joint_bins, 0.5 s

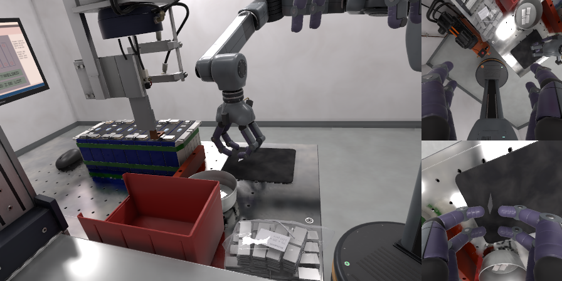R joints 103 61 -123 95 -85 68 94, 582 -294 28, 0 0 -100, -46 89 0, 23, tips 22 -21 156, 22 21 156, -22 21 156, -22 -21 156. L joints 122 31 -99 89 -63 98 -33, 535 17 391, 0 0 -100, 0 -100 0, 151, tips 22 88 176, 22 -88 176, -22 -88 176, -22 88 176. Torso joints 660. Camera 917 323 415, -34 -84 -42, -89 43 -13

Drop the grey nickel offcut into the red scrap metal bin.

117 124 127 120 127 119 136 38 128 128 128 128 128 128 128 128 128 128 128 128 128 128 128 128 128 128 128 255 128 128 128 128 128 128 128 128 128 128 128 128 128
